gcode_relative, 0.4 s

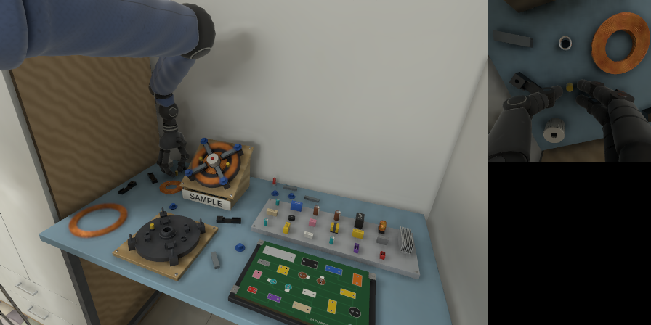R 833 132 23, -1 -1 -100, -99 17 0, 24, tips 0 -24 177, 15 23 178, -15 23 178. Base. Camera 87 -697 583, 76 48 -44, 54 -84 1

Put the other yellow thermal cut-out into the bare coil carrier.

G91 G1 X0.0 Y0.0 Z0.0 A0.0 B0.0 C0.0 S13.9
M100 (thumb) 0.0 5.3 0.1
M100 (index) 0.0 -5.4 0.7
M100 (middle) 0.0 -4.1 0.0
